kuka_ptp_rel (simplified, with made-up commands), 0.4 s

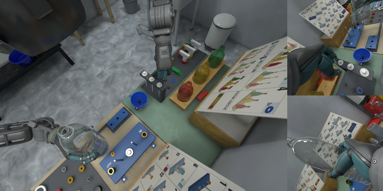R joints 78 73 -123 126 -65 -52 -129, 498 -197 239, 52 85 10, 85 -52 -6, 74, tips 13 3 124, 21 92 125, 4 92 125, -12 94 122. L joints 69 67 -78 122 69 -52 19, 486 187 195, 0 -2 -100, -77 64 -1, 30, tips 15 -24 125, 24 -69 126, 6 -69 125, -10 -40 66. Torso joints 384. Base. Camera 697 -78 710, -34 24 -91, 73 68 -9

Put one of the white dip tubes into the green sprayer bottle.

R: PTP_REL {A1 0.16, A2 0.06, A3 0.09, A4 0.00, A5 0.50, A6 0.41, A7 -0.13}
R: GRIP(58.8)
L: PTP_REL {A1 -0.31, A2 -4.46, A3 -0.32, A4 -3.82, A5 1.52, A6 -0.18, A7 -4.90}
L: GRIP(30.4)
